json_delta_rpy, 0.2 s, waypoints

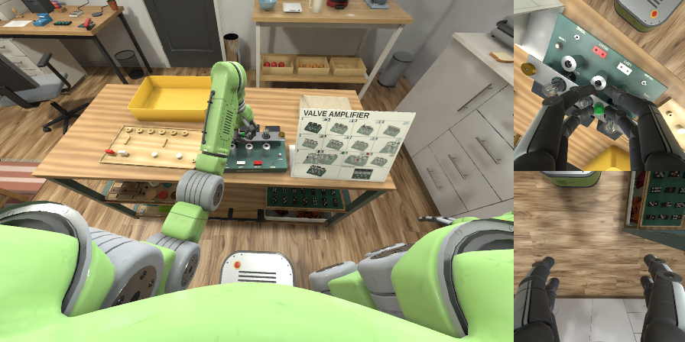R 217 -594 868, 0 0 -100, 100 3 0, 126, tips 18 -74 147, 18 74 147, -18 74 147, -18 -74 147. L 572 68 958, 10 -11 -99, -54 83 -15, 12, tips 18 14 147, 18 -14 147, -18 -15 147, -18 15 147. Base. Camera 101 1 1473, 52 2 -86, 4 -100 0

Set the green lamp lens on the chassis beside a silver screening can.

{"right": {"position": {"x": -0.2, "y": 0.3, "z": 0.2}, "index": {"index_x": 0.0, "index_y": -0.1, "index_z": 0.0}, "middle": {"middle_x": 0.0, "middle_y": -0.1, "middle_z": 0.0}, "ring": {"ring_x": 0.0, "ring_y": 0.1, "ring_z": 0.0}}, "left": {"position": {"x": -2.3, "y": -30.0, "z": 0.2}, "rotation": {"roll": 1.3, "pitch": 2.2, "yaw": -8.5}, "thumb": {"thumb_x": 0.0, "thumb_y": 0.2, "thumb_z": 0.0}, "index": {"index_x": 0.0, "index_y": -0.3, "index_z": 0.1}, "middle": {"middle_x": 0.0, "middle_y": 6.0, "middle_z": -2.0}, "ring": {"ring_x": 0.0, "ring_y": -5.8, "ring_z": -1.9}}, "base": {"forward": 0.0, "left": -0.1, "turn_left": 0.0}}
